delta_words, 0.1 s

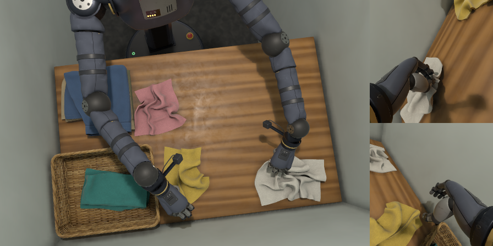R -4 968 -177, 18 97 -16, 61 -24 -76, 60, tips 15 9 125, 21 84 125, 4 84 125, -13 85 122, -27 83 111. L 366 1115 -53, 12 97 -19, 40 12 91, 0, tips 16 -45 121, 21 -60 126, 3 -57 125, -13 -51 122, -28 -52 110. Base. Camera 1169, 0 100 10, 100 0 0

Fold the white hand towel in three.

R right 0 open 1t500500500i500500500m500499500r500500500l500503499 L left 2 up 22 away 5 tipleft 1t506466479i498528487m502513494r500501500l500500500 B500500500
